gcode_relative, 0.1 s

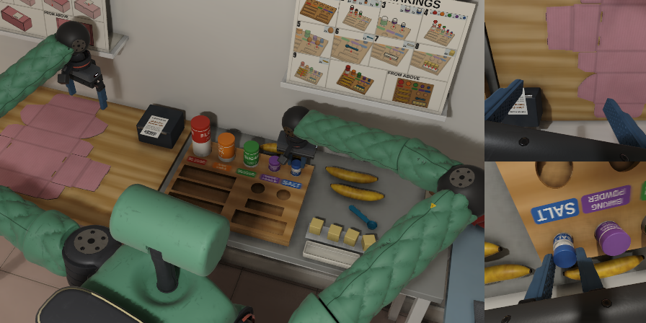R 718 39 77, 20 5 -98, -24 97 0, 30. L 480 617 243, 0 0 -100, 0 100 0, 110. Camera -393 -442 1359, 58 35 -73, 52 -85 1

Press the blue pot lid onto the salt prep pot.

T1 G91 G1 X0.2 Y0.1 Z-1.5 A0.0 B0.0 C0.0 S0.5
T2 G91 G1 X0.1 Y0.0 Z0.0
